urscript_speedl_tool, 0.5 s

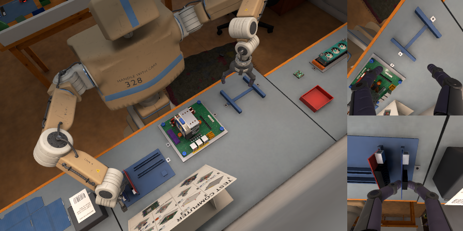R -328 997 187, -19 94 29, -84 0 -55, 7, tips 0 -14 146, 0 10 147. L 214 875 620, 0 100 1, 98 0 -20, 101, tips 0 59 146, 0 -59 146. Base. Camera 1866, -7 88 47, 100 8 0

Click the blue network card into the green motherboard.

speedl(in_tool([-0.009, 0.001, -0.021, 0.00, 0.00, 0.00]), a=5) # right
rq_move(255) # right
set_thumb([0.000, 0.021, -0.019]) # right
set_index([0.000, -0.023, -0.035]) # right
speedl(in_tool([0.000, 0.000, 0.000, 0.00, 0.00, 0.00]), a=5) # left
rq_move(51) # left
set_thumb([0.000, 0.000, 0.000]) # left
set_index([0.000, 0.000, 0.000]) # left
set_base([0.000, 0.000, 0.000])
